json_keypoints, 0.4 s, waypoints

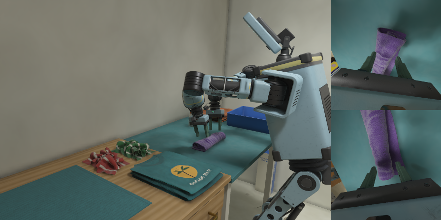R 455 -63 880, -18 19 -97, 98 -1 -18, 54. L 452 103 881, -18 -20 -96, 98 1 -18, 54. Base. Camera -267 1374 1381, 60 -76 -24, -78 -62 2
{"right": {"points": [476.2, -85.5, 995.9, 418.5, -62.3, 886.8, 491.3, -62.9, 873.3]}, "left": {"points": [473.6, 126.0, 996.8, 488.8, 103.1, 874.3, 416.1, 102.2, 887.8]}, "base": [0.0, 0.0, 0.000]}

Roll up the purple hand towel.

{"right": {"points": [425.8, -84.7, 994.7, 398.8, -62.4, 873.1, 478.5, -63.0, 881.7]}, "left": {"points": [423.6, 126.4, 995.1, 475.0, 103.5, 881.9, 395.4, 102.6, 874.2]}}
